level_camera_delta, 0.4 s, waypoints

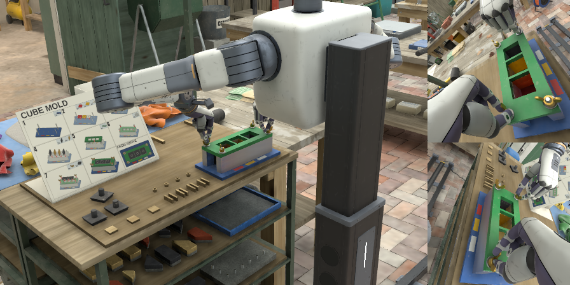R 155 743 1753, 3 100 0, -92 3 -38, 0, tips 5 39 122, 17 57 125, 6 43 73, -10 41 64, -21 39 58. L -60 741 1676, 0 100 0, -57 0 -82, 0, tips 27 -42 122, 15 -60 126, 7 -44 71, -10 -41 63, -21 -40 57. Base. Camera 861, -2 41 91, 100 4 0

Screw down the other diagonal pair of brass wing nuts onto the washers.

R500501500501529500503t509496502i499503501m500500500r500500499l500500500 L499501500500529500502t488507502i500501499m500500501r500501501l500501501 B500500500
